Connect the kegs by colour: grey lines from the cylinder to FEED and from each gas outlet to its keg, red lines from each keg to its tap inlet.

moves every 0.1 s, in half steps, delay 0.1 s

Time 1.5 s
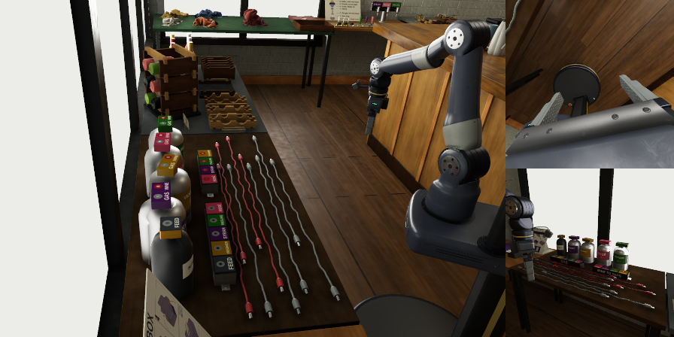C529 R620654624499600500534500594110e655553559

hold
B502498502
B507494507
B515487515
B523480523
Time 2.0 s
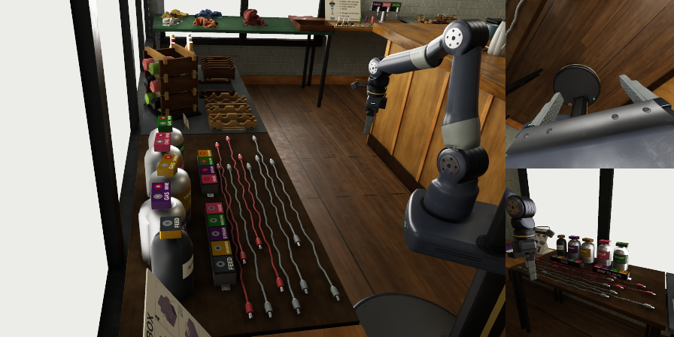C529 R618654625499600500533500595110e654553560

B530475529
B535471534
B541466540
B546462545
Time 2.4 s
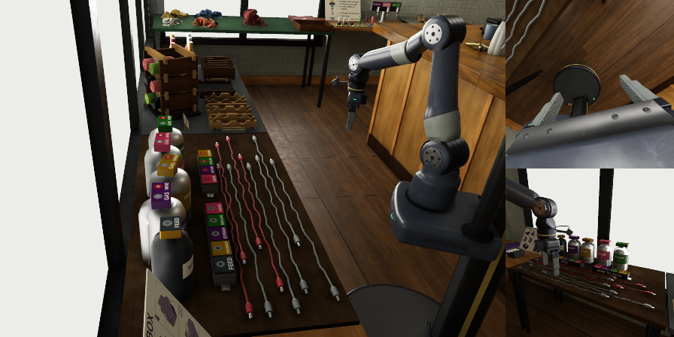C529 R600654634499600500524500597110e643553571

B550460549
B552459551
B553458551
B552458550
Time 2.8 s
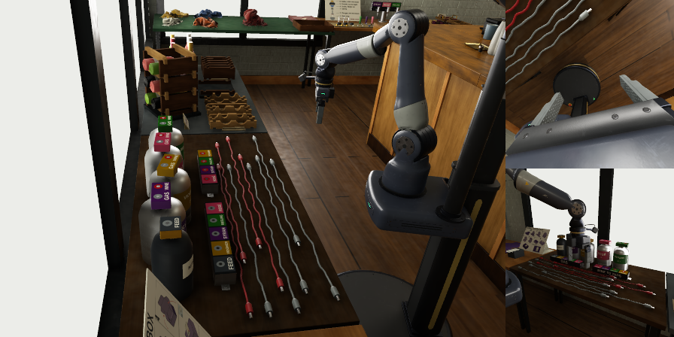C529 R569654645499600500509500600110e622553588

B551459550
B548461548
B544463544
B540466540
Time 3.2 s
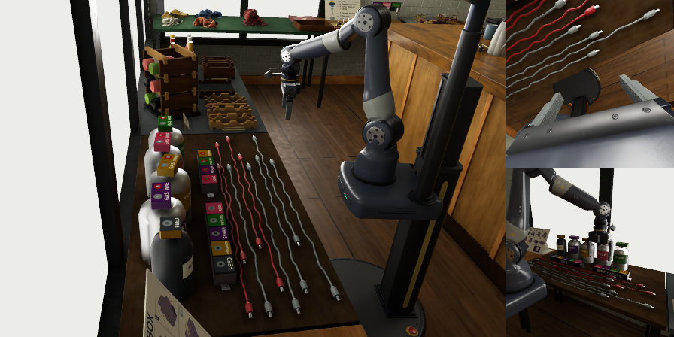C529 R534654651499600500492500600110e593553605

B534471534
B528477528
B522482522
B515488514
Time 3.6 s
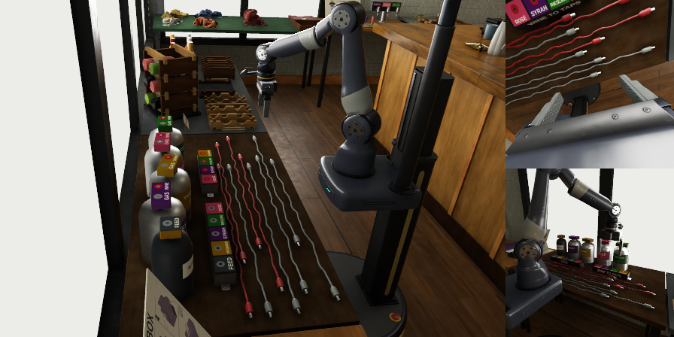C529 R516654652500600500484500599110e580553611

B507494507
hold
hold
hold
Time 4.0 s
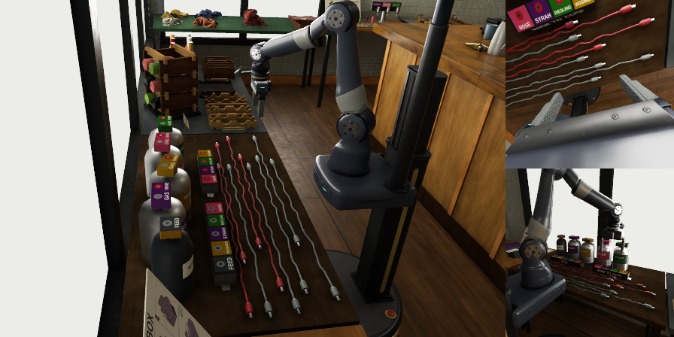C529 R513654651499600500482500598110e575553612

R500500500
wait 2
R492506504504490496460
R482514510510480492460
R470522518516468488460
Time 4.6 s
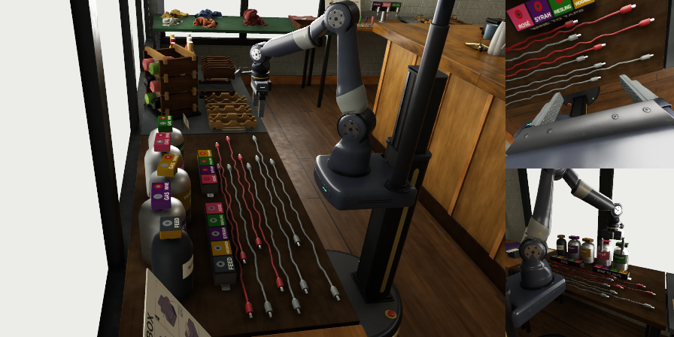C529 R512655652500600501479499598108e574553613

R464528522520460486460
R460532521522456484460
R460532521522456484460
R458530523522456484460
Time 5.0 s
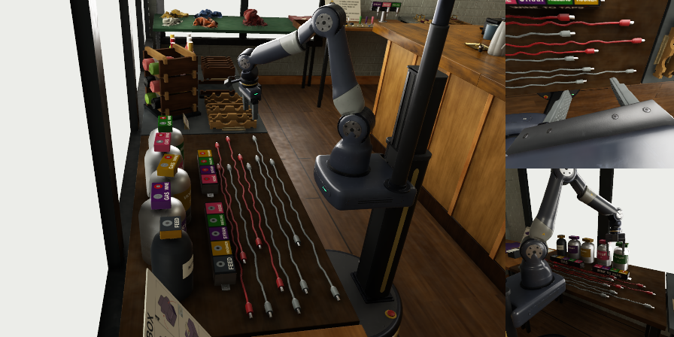C529 R504661656509598516453490587072e564557614

R460530523522456484466
R460532523522454484500
R458532523520456484500
R456542523522456484500
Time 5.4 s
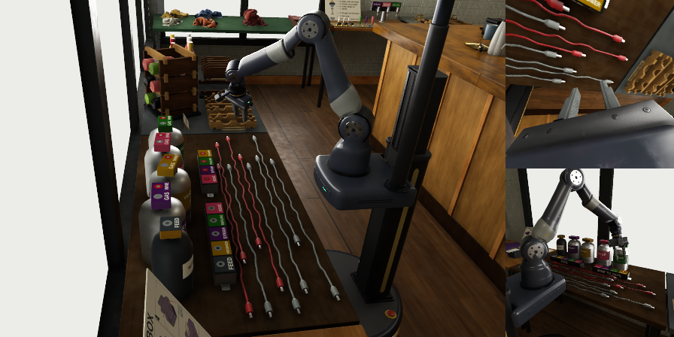C529 R495668661512593536425485564036e553563615

R450550525522456486500
R448556527522456484500
R448560529522456484500
R450560529522456484500
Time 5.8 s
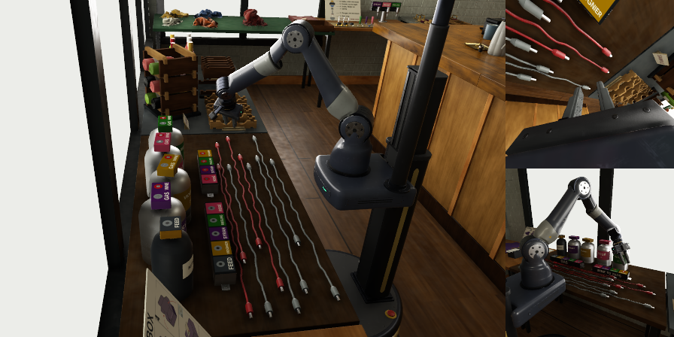C529 R484679667508584554406488533029e540573616

R448560529522456486500
R456562531518462488500
R468564532514468490500
R484552528510480494500
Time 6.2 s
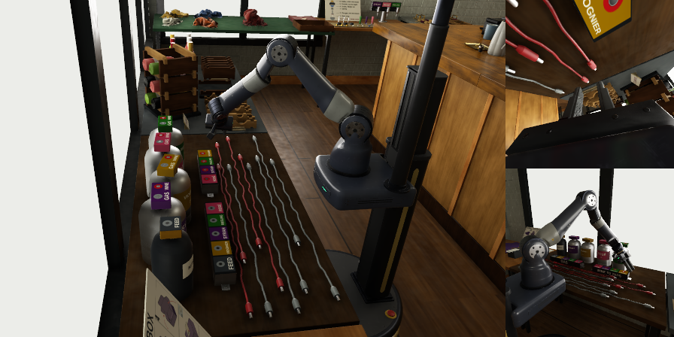C529 R473693673498574567400496500029e529586618

R496536520506490498500
R500518512502496500500
R500504504500498500500
hold
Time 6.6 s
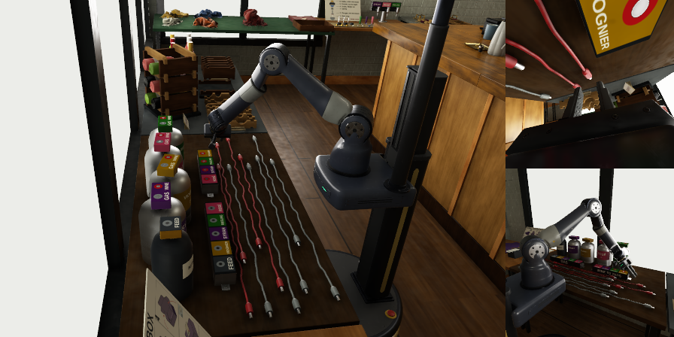C529 R470702678493571570401500490029e525593620

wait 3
R504498500
hold
hold
R502498500
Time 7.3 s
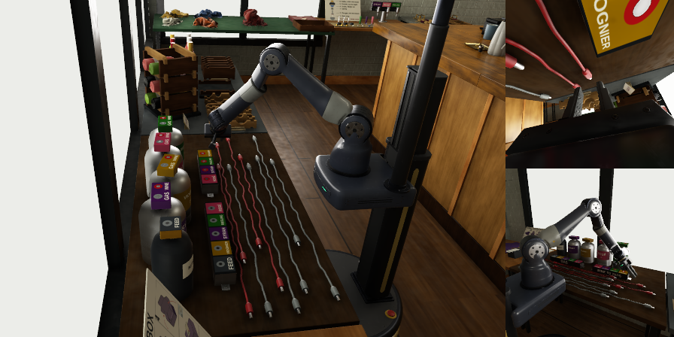C529 R471702678493571570401500490029e525593620

hold
R504500502500498500497
R506516512500492500500
R508534526500486500500
R503544538500490500500
R497544542
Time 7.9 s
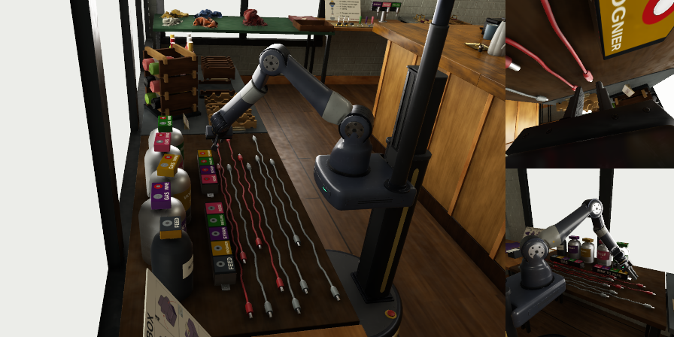C529 R472705681489571570401500484026e525594623

R496536534
R498526522
R498518512
R500514504
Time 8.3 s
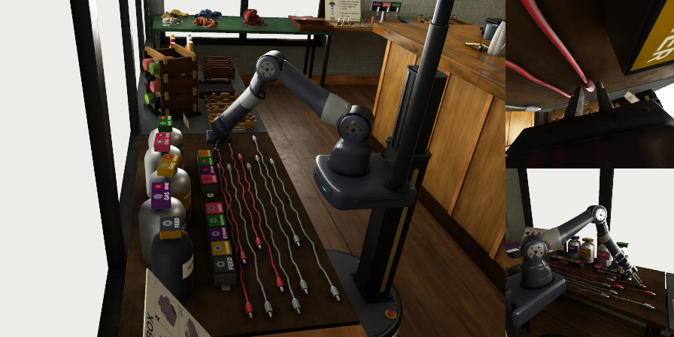C529 R471714688488571570402500483026e522603629

hold
R502502500500498500475
hold
R502502500500500500500
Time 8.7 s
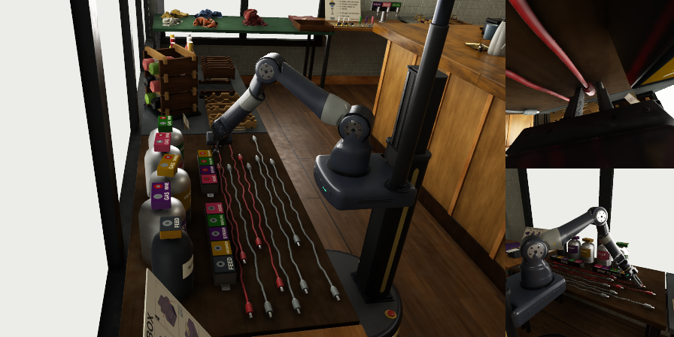C529 R470715689487571570402500482024e522604629

hold
hold
hold
R506480496496506502500
R508456490488510506500
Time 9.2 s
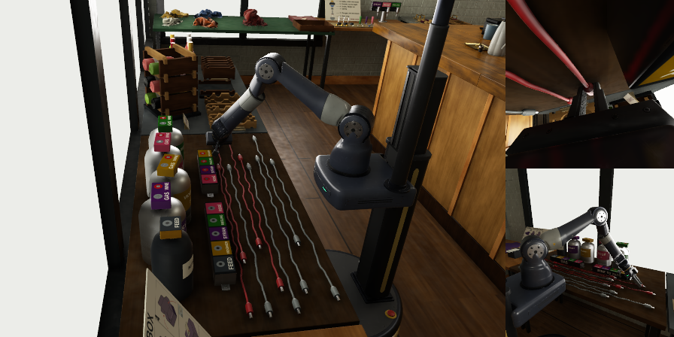C529 R470715689487570570402500482016e522604629

R510440476478518512500
R515442458468524516500
R517450440460526517500
R521458432458526517500
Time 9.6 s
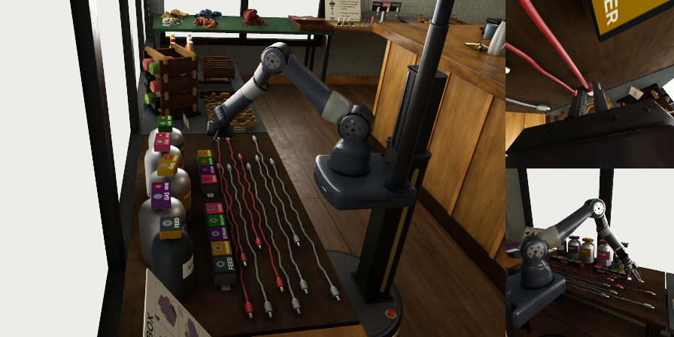C529 R472705684489580560401490495016e528592627

R521460428456524517500
R521462428456524519500
R523462428456526521500
R523464428458524521500
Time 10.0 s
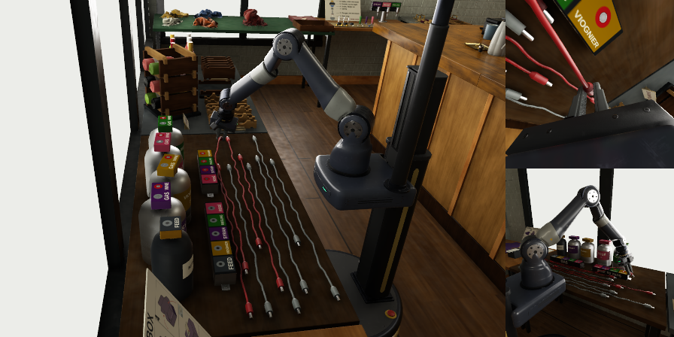C529 R476696668485593534404478519016e537579625

R521464428458524521500
R521464426458526521500
R517468426458526521500
R509476422460524521500
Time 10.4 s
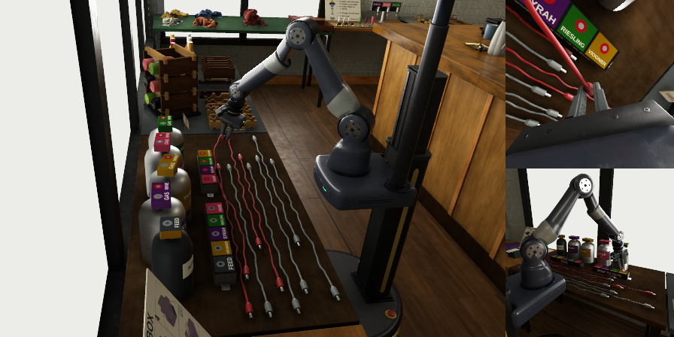C529 R480688653474596508414473544016e548569622

R499488420462522519500
R491496418462520517500
R487500416464520516500
R487502416466522514500
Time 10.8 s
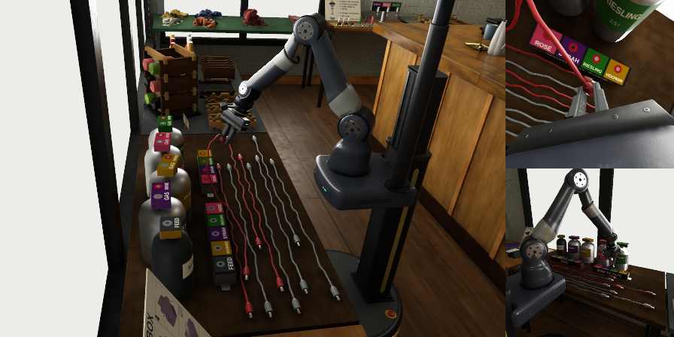C529 R480685636459590487428477565016e552565620

R487502416468522512500
R485502416470522512500
R485500418472520512500
R483500422476520510500
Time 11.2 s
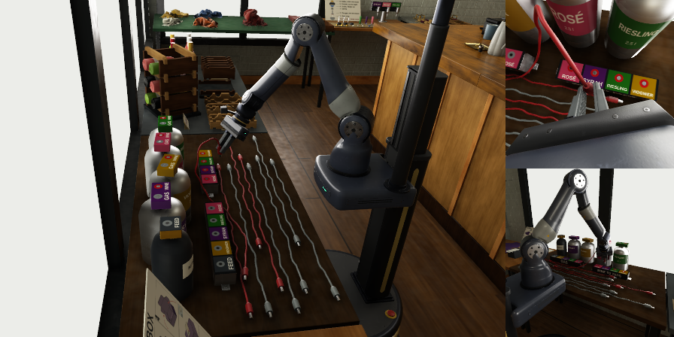C529 R477685617448581474442488580016e550566616

R473506432480520508500
R465510446484516506500
R462512463488512506500
R466510478492510506500
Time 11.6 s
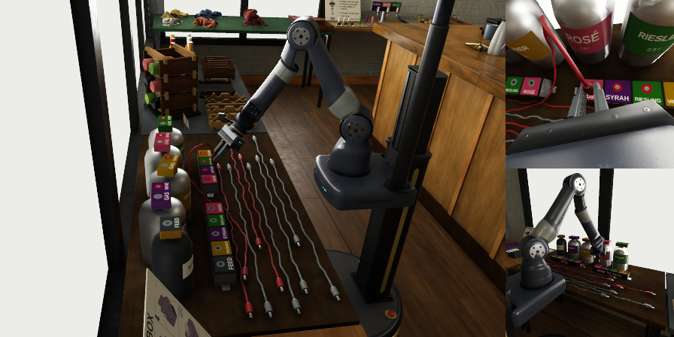C529 R471687602439574470454498589016e545568610

R480506490
hold
hold
hold
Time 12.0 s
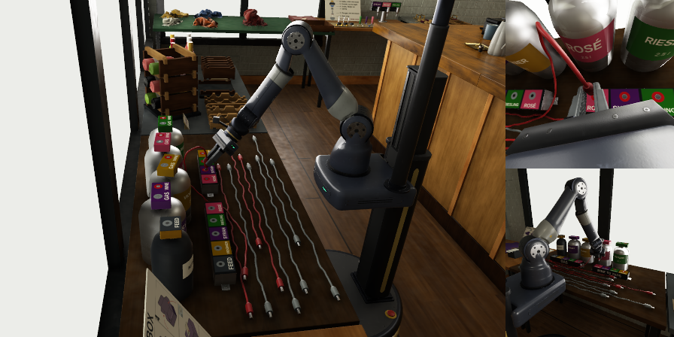C529 R466689599436571471458500591016e541571609

R502512502
R502528502
R502534502
R502530500
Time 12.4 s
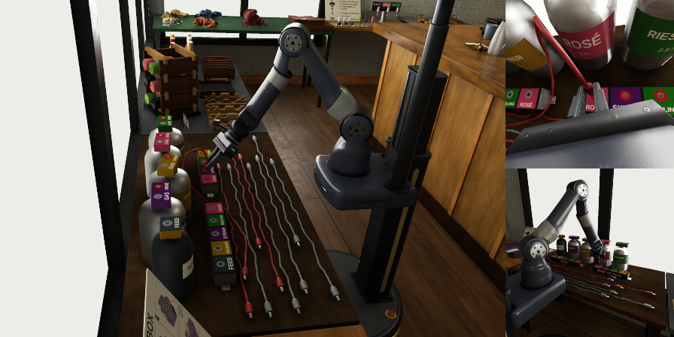C529 R466693599436571470458500591016e539573609

R502522500
R502518500
R500514500
R500514500
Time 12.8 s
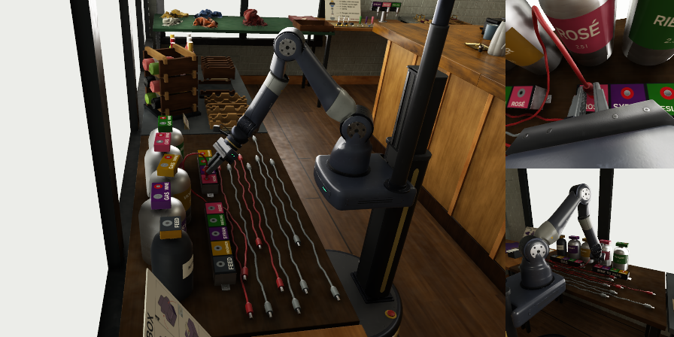C529 R466698599436571471458500591016e535577610

R502508500
R502502500
hold
hold
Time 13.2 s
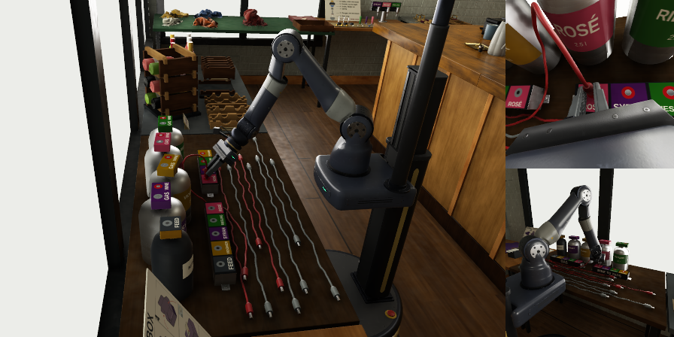C529 R466700599436571470458500591016e533578610

R502512500
R502522500
R502528500
R502530500
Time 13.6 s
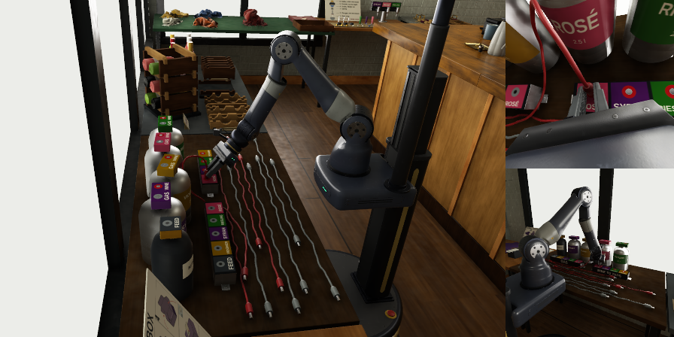C529 R466701599435570470458500591016e532580611

R500534500500500498500
R502532498
R502534498
R502532498
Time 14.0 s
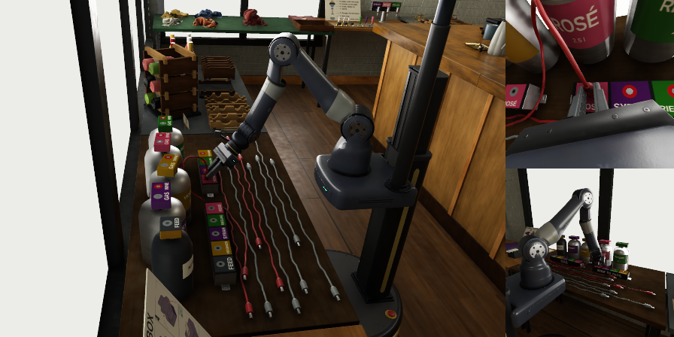C529 R466703599434568469458500591016e531582611

R502518500
R502504500
R502498500
R502492500
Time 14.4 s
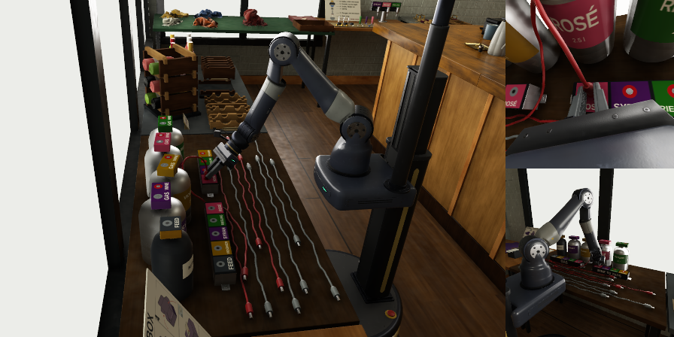C529 R466703599435570470458500591016e531581611

hold
hold
R502498500
hold
hold
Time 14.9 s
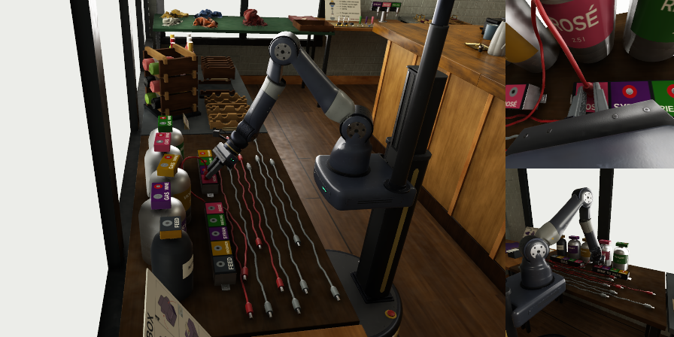C529 R466703599436571470458500591016e531581611

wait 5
R502498500500500500512
hold
hold
hold
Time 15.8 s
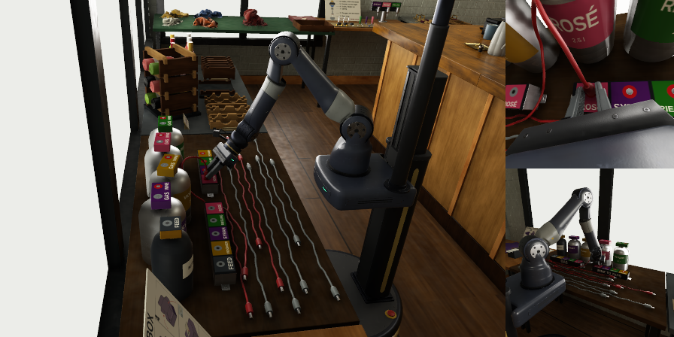C529 R466702599436571470458500591028e532580611

hold
R514486504
R532464512
R552440507490508496500
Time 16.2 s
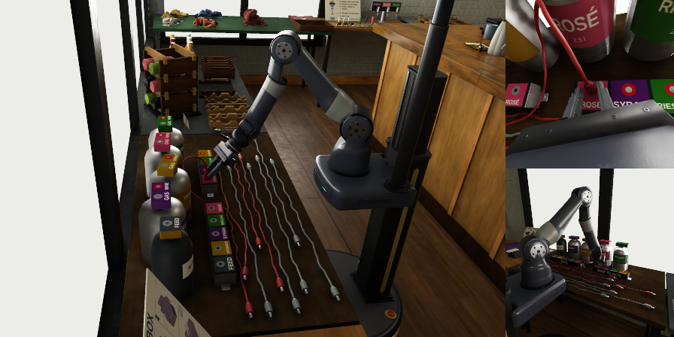C529 R468700600436571470458500591028e532579611

R568428491478518490500
R576428475468526484500
R573436463462532481500
R571438455460534479500
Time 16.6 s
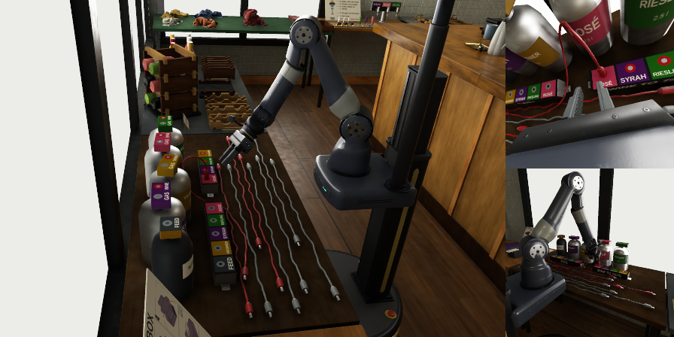C529 R483685597437571467473520594028e547566610

R571440453458534479500
R565446447458532479500
R553460439458528475500
R539478429458526471500
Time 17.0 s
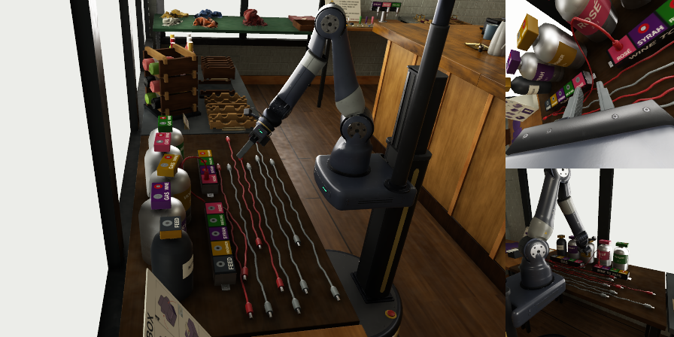C529 R497673586439569461502550586028e565555603

R525494418458522467500
R517504412460518463500
R513508412463518461500
R513508410465520462500
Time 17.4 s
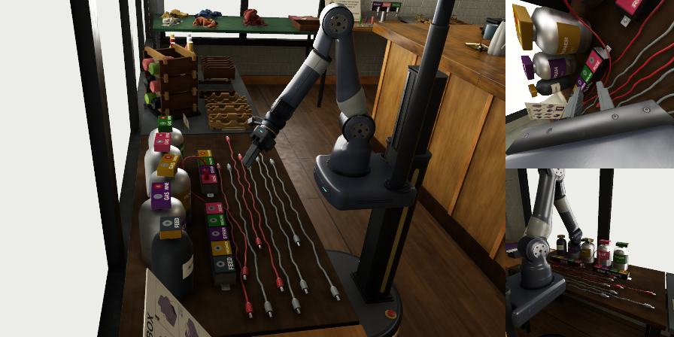C529 R502672567450570449530570565028e568554598

R515506412467520460500
R515510410469518458500
R511514408473518456500
R507526404475520452500
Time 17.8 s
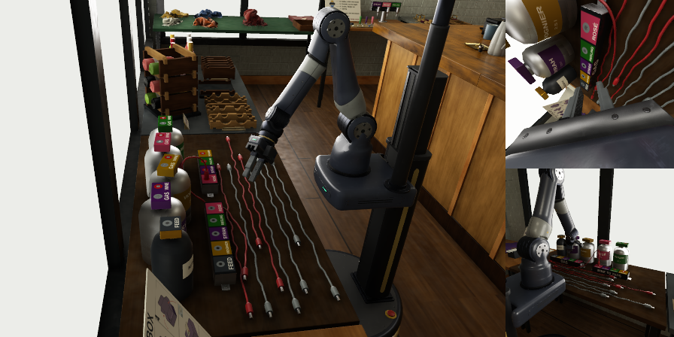C529 R505675544465570437563567539028e562557589

R503538402479520450500
R499546400483518450500
R499548398485520452500
R499550398487522452500
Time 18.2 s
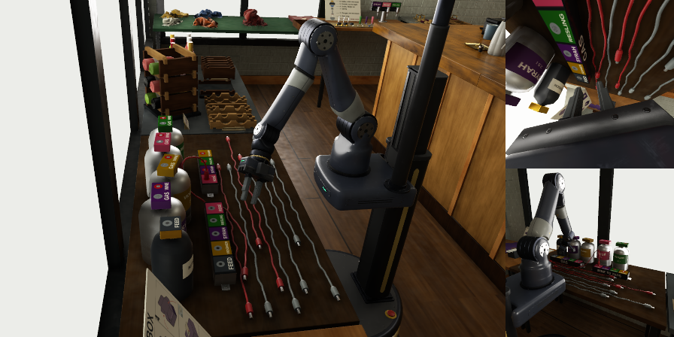C529 R506683525480571432586545522028e553563580

R497550398489524452500
R497552406493522456500
R499556418497520460500
R499552440498516470500
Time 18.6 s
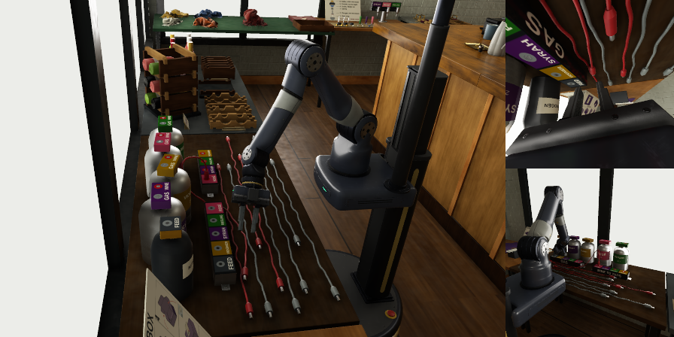C529 R506695503494571429599514505028e543576565

R498542464498512480500
R498526484498506490500
R500510496500502496500
hold
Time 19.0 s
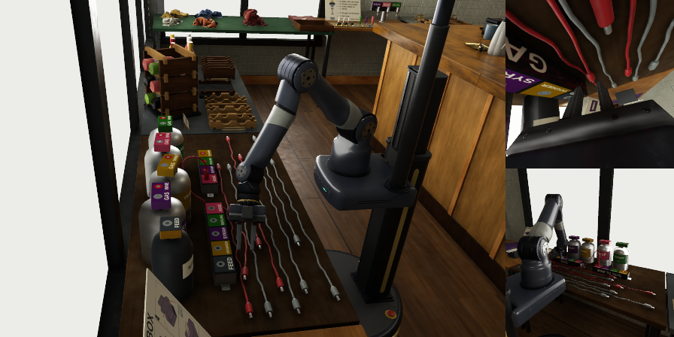C529 R505703495499571429600500498028e538585557

hold
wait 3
R500498504
hold
R500498504
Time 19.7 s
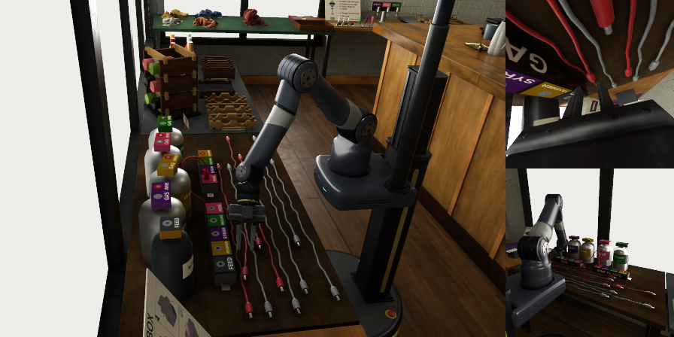C529 R505703495499571430600500498028e538585557

hold
hold
R506510480498500516496
R509524460498500532500
R509538452502500530500
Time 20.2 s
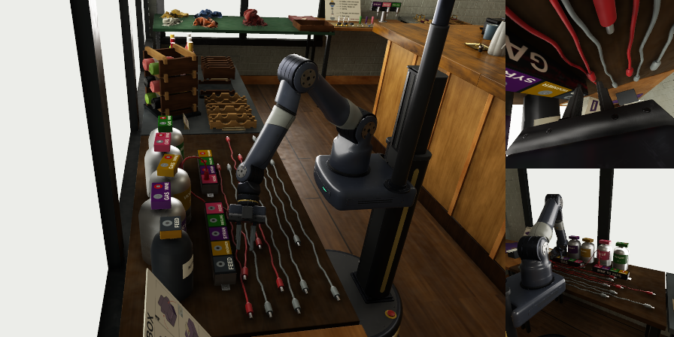C529 R505704494495570429600504498026e539586556

R503540454502500520500
R500532466500500510500
R502522480
R506510490
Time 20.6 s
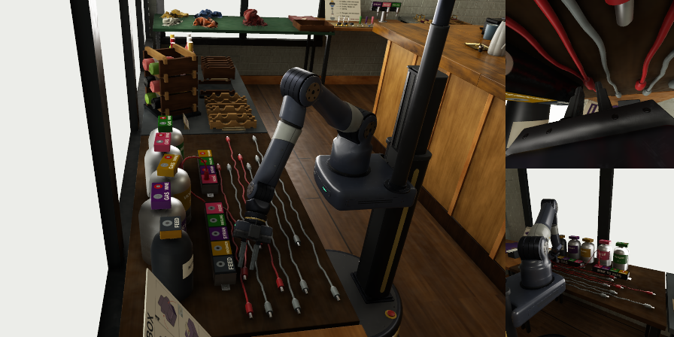C529 R506712484484569430598520498024e540593546

R514502496
R520498500
R520498502
R514500500498500490500
